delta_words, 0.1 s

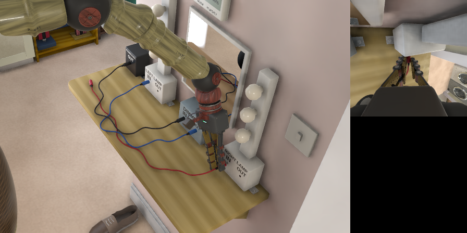R 209 1014 886, 23 91 -33, 53 -41 -75, 11. Base. Camera 1990, 5 68 73, 100 -8 0

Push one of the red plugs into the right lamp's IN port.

R right 7 up 3 away 6 ccw 1 tipright 1 close 11 B500500500
